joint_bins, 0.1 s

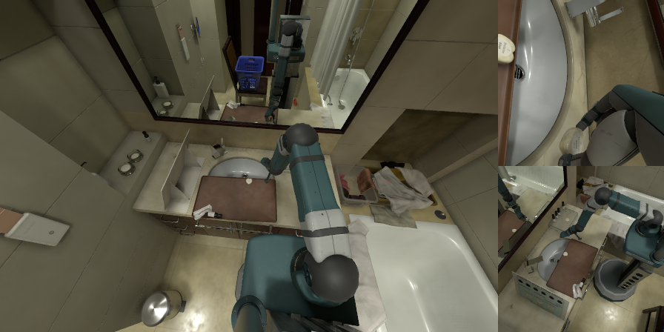R joints -14 67 98 -30 -40, 636 138 871, 33 -32 -89, 70 72 0, 23, tips 15 20 125, 15 72 126, 6 43 71. Torso joints 813. Base. Head 8 55. Camera 12 183 1755, 57 8 -82, 14 -99 0

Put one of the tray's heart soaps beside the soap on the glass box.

135 129 122 133 129 20 128 128 128 128 128 128 128 128 128 128 128 128 128 128 128
